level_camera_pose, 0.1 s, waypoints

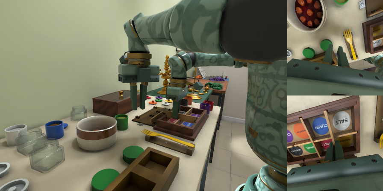R 139 212 579, 0 100 0, -54 0 -84, 4. L -12 130 429, 0 100 0, 91 0 41, 15. Base. Camera 265, 1 22 97, 100 -3 0
R535553395500600500446500416004 L497532357500600500591500541015 B500500500

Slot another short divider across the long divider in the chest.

R535558395499600500446499416000 L497533357
